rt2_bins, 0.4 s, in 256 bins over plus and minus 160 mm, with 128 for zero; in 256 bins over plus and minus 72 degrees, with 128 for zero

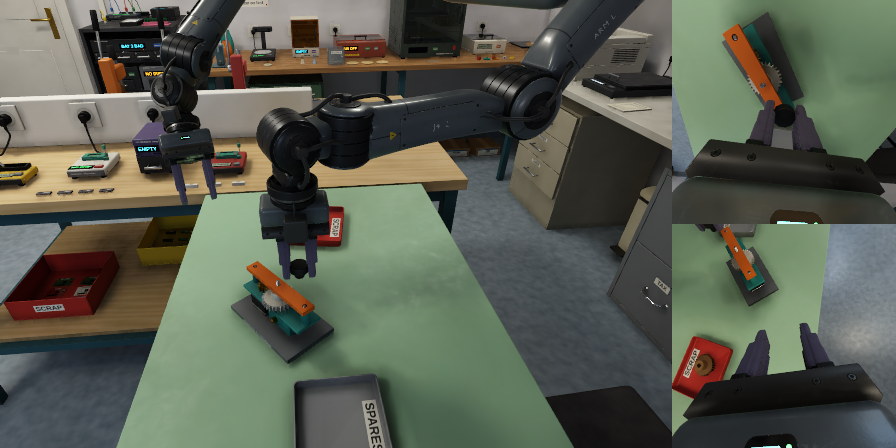R 619 -225 1016, 19 62 -76, 96 -29 0, 44. L 584 61 995, -1 0 -100, -84 54 0, 28. Base. Camera 854 489 1401, -53 -65 -54, -77 63 -1

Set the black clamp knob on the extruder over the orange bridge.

0 128 128 128 128 128 128 136 140 106 125 128 128 215 254 128 128 128
